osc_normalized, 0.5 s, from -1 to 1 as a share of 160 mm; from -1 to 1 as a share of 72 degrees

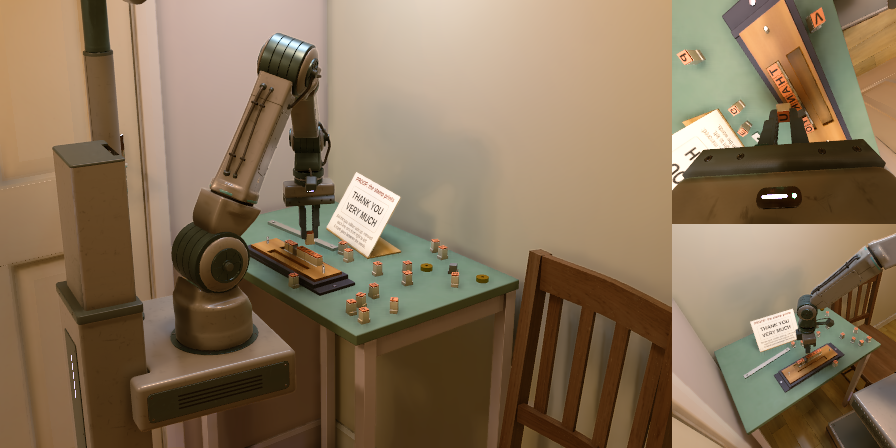R 403 287 79, 0 -1 -100, -96 29 0, 15. Base. Camera -496 -1549 843, 44 83 -34, 88 -47 0

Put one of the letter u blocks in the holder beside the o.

[-0.165, 0.423, -0.016, 0.001, 0.000, 0.310, 0.78, 0.000, 0.000, 0.000]
